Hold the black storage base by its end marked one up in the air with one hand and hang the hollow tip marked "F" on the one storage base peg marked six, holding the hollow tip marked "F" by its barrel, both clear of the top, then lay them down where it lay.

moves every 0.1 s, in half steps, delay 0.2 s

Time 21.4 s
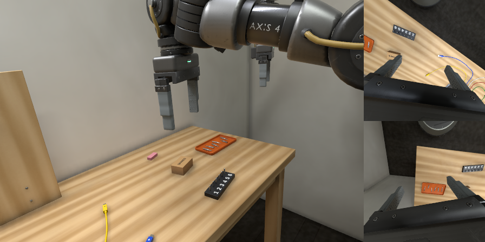C518 R571530433500600500457500410110e620447464 L499532355500600500456500410110e558499310

hold
B505500500
B516500500
B531500501
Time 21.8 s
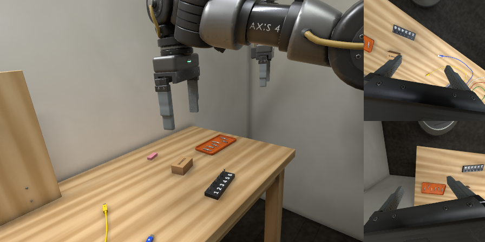C518 R571530433500600500457500410110e620447464 L499531355500600500456500410110e558499310

B543500501
B550500501
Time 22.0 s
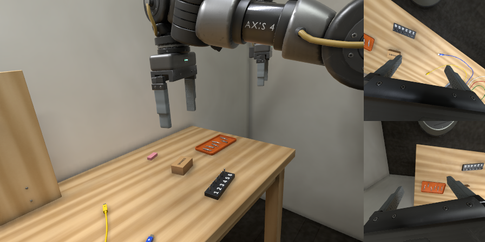C518 R568529435499600500457500410110e617447465 L496531356499600500456500410110e555500311

B549500501
B544500501
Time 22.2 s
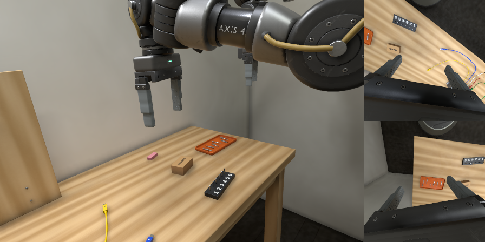C518 R558529439500600500457500410110e609447469 L486531361499600500457500410110e547500315

B533500501
B517500501
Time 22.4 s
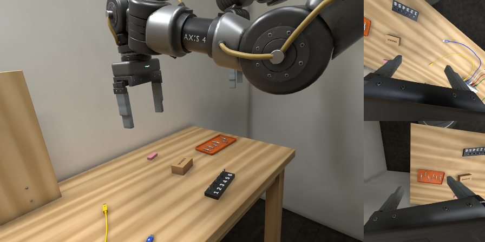C518 R546530445501600500457500410110e599447474 L475532366500600500457500410110e537500320

hold
hold
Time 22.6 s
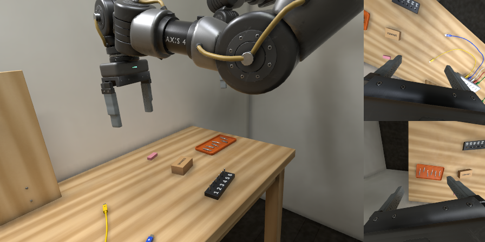C518 R541530447501600500457500410110e591447477 L469532369500600500457500410110e530499323

hold
hold
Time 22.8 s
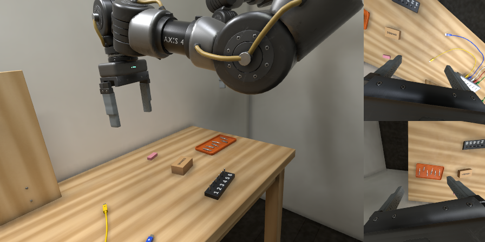C518 R542530446500600500457500410110e590447478 L470531368500600500457500410110e529499323

hold
R494506501500494500460 L496510505498514504460
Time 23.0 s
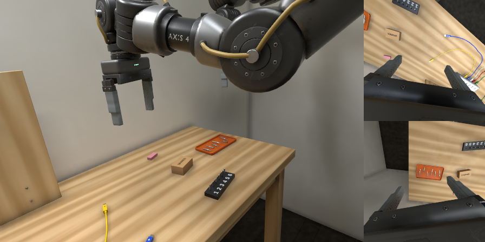C518 R542529446500600500457500410110e590447478 L471531368500600500457500410110e529499323

R499506498500486500460e495490499 L499516505494530510460
R500512496501476502460e492480498 L502528508492554518460e505508492
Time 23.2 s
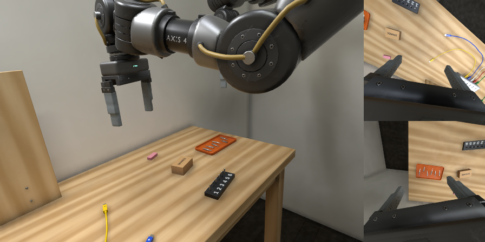C518 R541530447500600500457500410110e590447478 L470532368500600500456500410110e529500323

R497518495502466503460e492484498 L501538513492574526460
R492528495501454502460e496500498 L501546518488588528473
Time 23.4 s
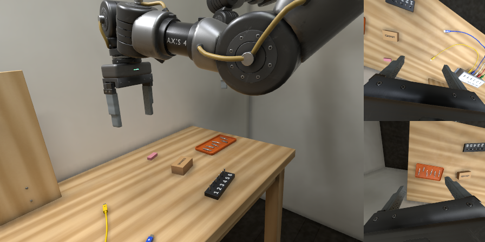C518 R541531447500600500463500407093e590447478 L470534369495600498445495417090e529500323

R489532497499444503460e495510496 L502550522486592527500
R490534494499440503460 L506548522485594525500
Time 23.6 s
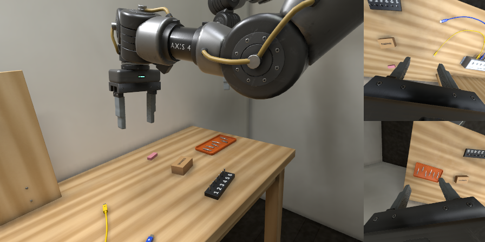C518 R541533446499600500476500403070e589445477 L470538370484599497424486436070e530501321

R491534493500440504460 L510542522484594524500
R491534493500438504500 L516536519481596523500
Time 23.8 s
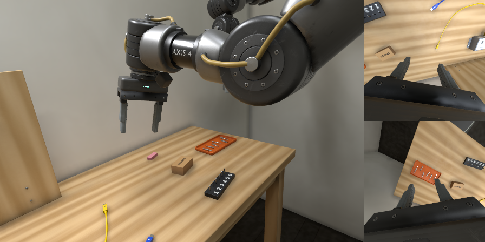C518 R539538446498600500502500400037e588447476 L470545373472596499408473474060e528504315

R491536493500438504500 L516534519481596523500
R490536494498438504500 L517532518481596523500
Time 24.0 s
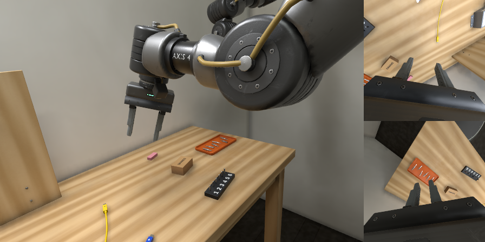C518 R539540445497600499518500402016e588447476 L472548375466594502406466499056e527505313

R489536493498438504500 L516528516480594521500
R491536493498438504500e490510492 L520528514477596520500
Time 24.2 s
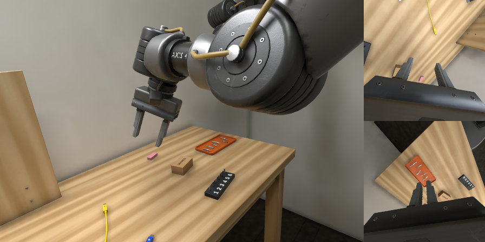C518 R538544444496600498540500408012e587449475 L473551377460591508415460533056e524504308

R491536493498438504500e488504491 L523524512479596519500
R491534493498438504500e487508489 L528524509479596519500
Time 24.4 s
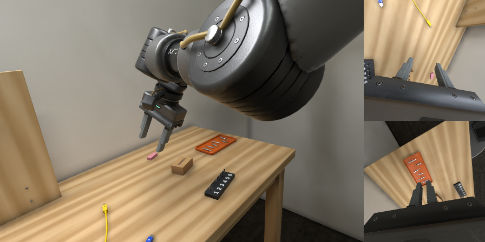C518 R537548443495600496559499419012e587451475 L475554379457589515434458562056e519502302

R491534493498438504500 L529522506479596519500
R491534493497438502500 L531520505481596518500
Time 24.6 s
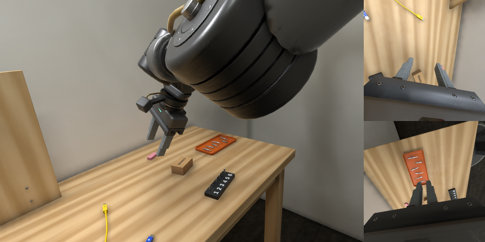C518 R536552443495600494575499434012e585452474 L478557380457587522462460584056e514499298

R493536492497438502500 L534520503481596518500
R493536492497438502500 L539522500482598517500
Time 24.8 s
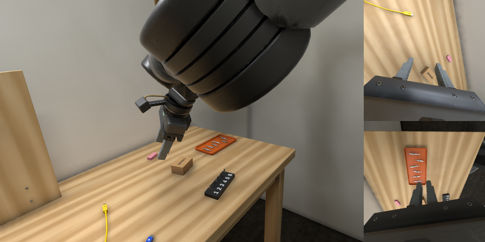C518 R535555442496600492588500452012e584453473 L481560380460587529495466594056e510495294

R493536492498438501500 L540520497484598516500
R491534493497438499500 L545520494486598515500
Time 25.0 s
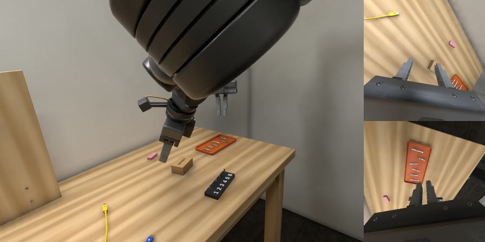C518 R534559442498599490596500473012e582454471 L485562380466587536530474592056e506491291

R493534492496438500500 L549520492489598516500
R492538495496438500500e467510468 L551522488492598514500
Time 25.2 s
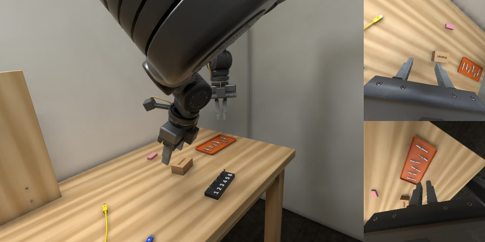C518 R533563441500599489600499495012e579456468 L490565379474587541561481577056e503488289

R494542494496440500500e462514462 L556524488495598512500
R491546493495440499500 L560530483497600511500
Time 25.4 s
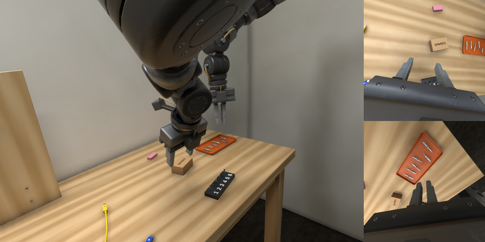C518 R533566440503599487599500517012e576457465 L495567378484588545585488552056e501485288

R492550495494442497500 L560534479502598511500
R494548494494450497500e472544449 L558540477507596508500
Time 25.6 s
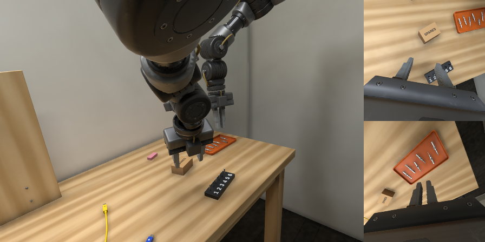C518 R532571440506599486592500538012e572459462 L501570377497588547598493519056e499483287

R497540495496460498500e481546456 L555542475508590505500
R498528497496474498500 L542534477506568503500
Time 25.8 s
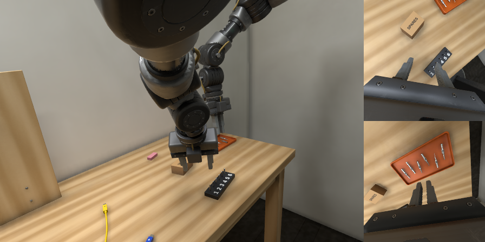C518 R531576439510598485583500556012e568462456 L507574375510588546599497485056e498481288

R499518498499484498500 L528522484505544501500e501494521
R500508500500492500500 L514510492503522501500
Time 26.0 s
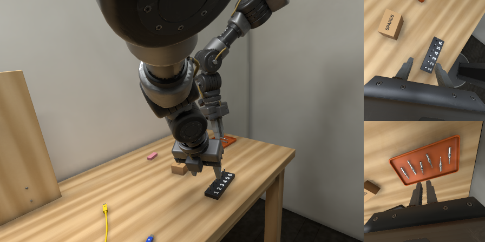C518 R531580438513598485575500566012e566467451 L512578372523587543590499456056e499481290

hold
R500500500 L501500497
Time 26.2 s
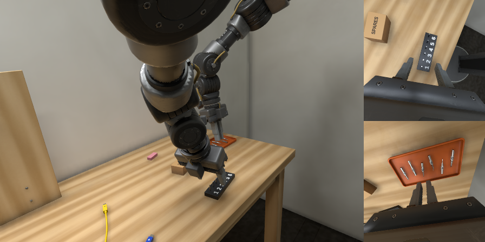C518 R531582438514598485572500570012e565469448 L515580370528587542583500445056e499480292

hold
hold
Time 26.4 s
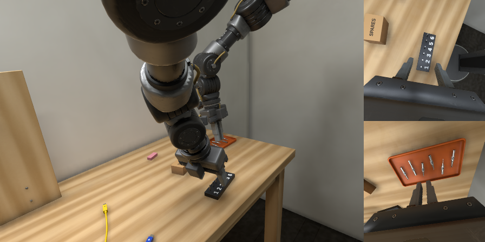C518 R531582438514598485571500570012e565469448 L515580370528587541582500443056e499480293

R500500507504498502500
R500502516506494506500
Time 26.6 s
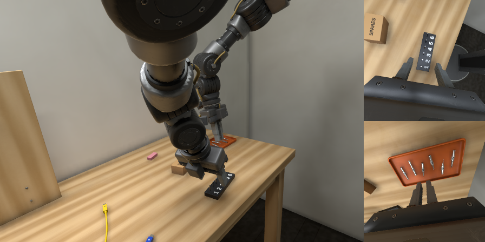C518 R531582438514598485571500570012e565469448 L515580370528587541583500444056e499480293

R500504528512488512500e520500526
R499506538515482517500e525500531
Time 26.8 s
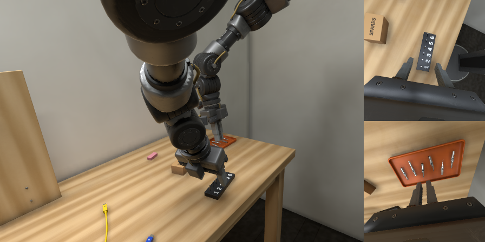C518 R531582439513598487571500571012e565469448 L515580370528587541583500444056e499480293

R499510542515482517500
R499512538512484516500
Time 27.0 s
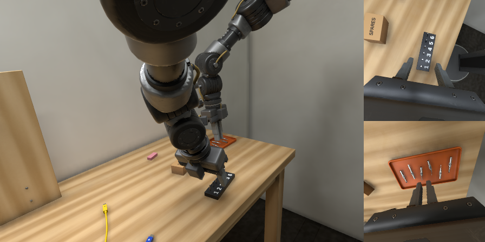C518 R530583442509599492567500574012e567469450 L515580370528587541583500444056e499480293

R501514525509490511500
R499510514
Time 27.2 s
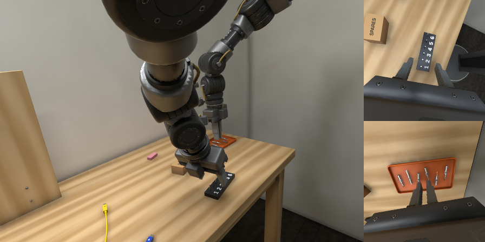C518 R530584447504600497562500578012e569468453 L515580370528587541583500444056e499480293

R499506505501498502500
hold
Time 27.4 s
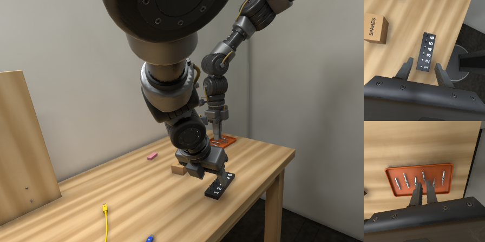C518 R530585449500600500560500580012e571469455 L515580370528587541583500444056e499480293

hold
hold
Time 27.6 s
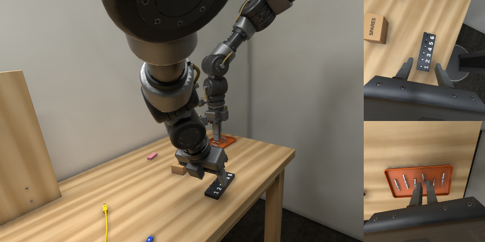C518 R530586449500600500559500581012e571469455 L515580370528587541583500444056e499480293

R498502504 L500508500500500500494
R494508506 L502518499
R491514505 L502528496
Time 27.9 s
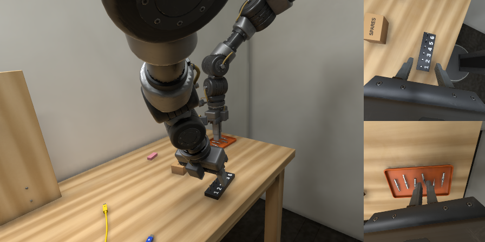C518 R530586449500600500559500581012e571469455 L515580370528587541583500444056e499480293

R491518505 L501534497
R495518503 L501534497
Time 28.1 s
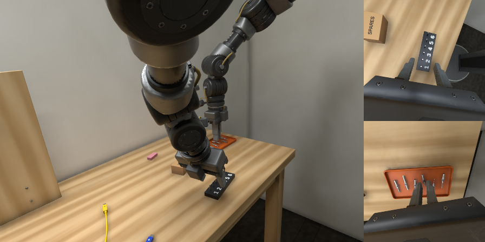C518 R530586450500600500559500581012e571470454 L515582370528587541583500444050e499481294

R498516501 L502528499
L500516500
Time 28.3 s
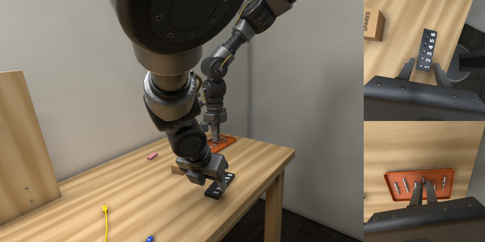C518 R529588451500600500559500581012e570472452 L515585370528587541583500444050e501483294

R501504502 L500510500
R500502500 L500504500
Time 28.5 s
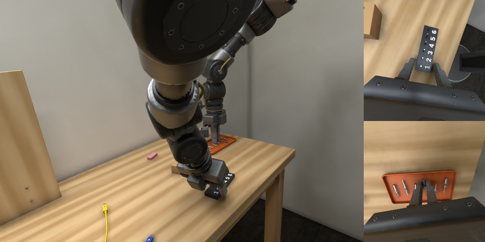C518 R528590451500600500559500581012e570473451 L515588370528587541583500444050e502485295

hold
hold
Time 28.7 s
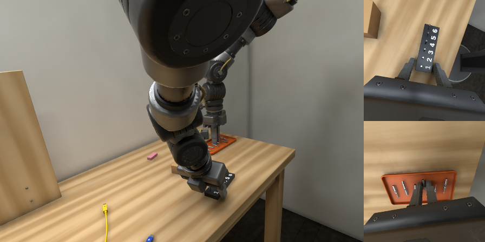C518 R528590451500600500559500581011e570474451 L515589370528587541583500444050e503486296

R500502500500500500497 L500500500500500500460
L500500500500500500460
L500500500500500500460
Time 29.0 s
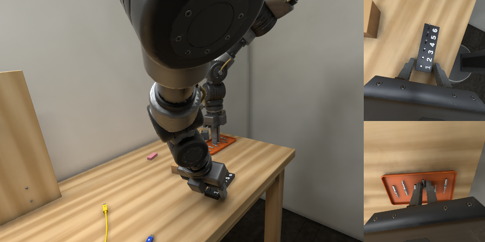C518 R528590451500600500559500581012e570474450 L515590370528587541583500444050e503486296

R502502499500500500497 L500500500500500500460
L500500500500500500490
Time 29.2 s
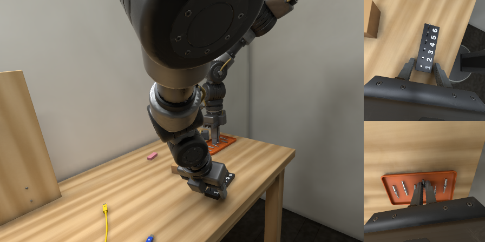C518 R528590451500600500559500581007e570474450 L515590370528587541583500444046e503486296

L500500500500500500490
L500500500500500500490
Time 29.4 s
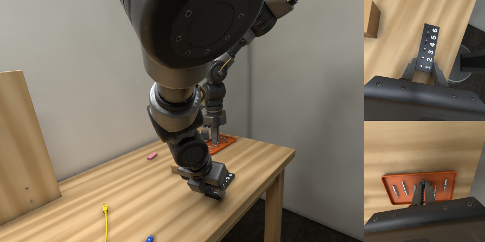C518 R528590451500600500559500581006e570474450 L515590370528587541583500444040e503486296

hold
R500502500500500500508
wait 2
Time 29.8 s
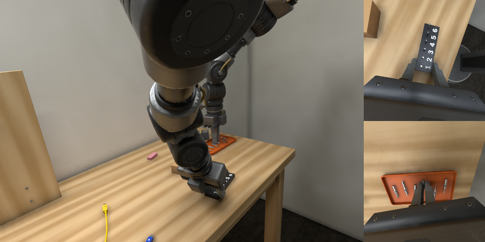C518 R528590451500600500559500581006e570474451 L515590370528587541583500444040e503486296

hold
hold
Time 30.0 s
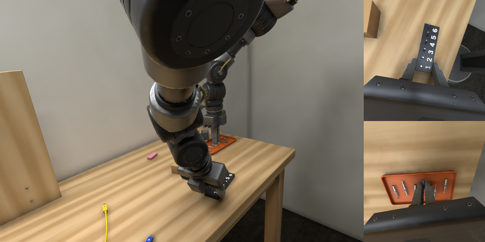C518 R528590451500600500559500581006e570474450 L515590370528587541583500444040e503486296

R500492500500500500490 L500498500
R502478499501502502500 L500494500
R499454494500512507500 L500488500
R501432486495526515500 L503482501
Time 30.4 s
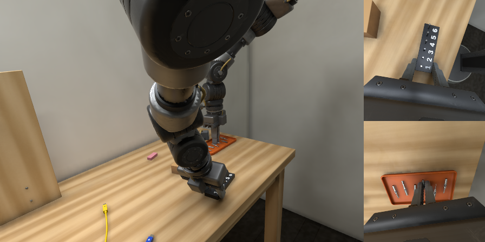C518 R528589451500600500559500580006e570472452 L515590370528587541583500444040e503485296

R501416474490548527500 L504476500502498499500
R499408463488564539500 L505470501502496499500
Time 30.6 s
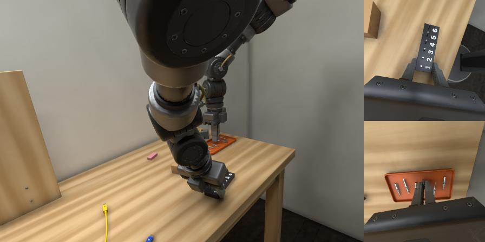C518 R528586450498600500562501579006e571470455 L515589370528587541583500444040e502485296

R498402457482576548500e597470582 L505464504500492500500
R498404453476578549500e599490565 L508458509500488500500
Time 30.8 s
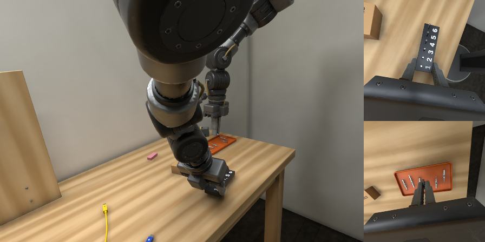C518 R528578448490599499572509568006e577465464 L515587370528587542583500444040e501484295

R498418450468576549500e597512547 L510454513502480499500
R500434444462572550500e594534530 L512450516502476499500
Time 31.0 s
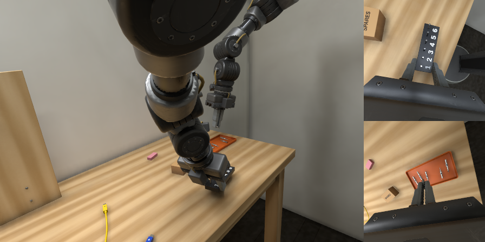C518 R528568444473596499585525547005e587461472 L516583370527587542584500446040e500482293

R502448441456570551500e591552516 L514448520502472499500
R504456440449566551500 L514446524502470499500
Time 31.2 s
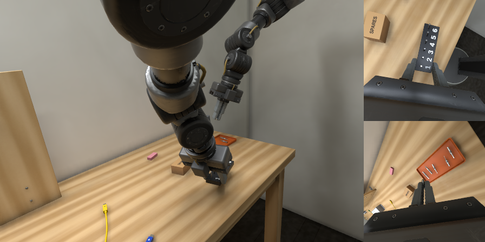C518 R528559439456590499588543520005e597462477 L517579371524587544588500452040e499481290

R505460441444560551500 L514446524500470500500
R507460440442554551500 L513446522500468500500
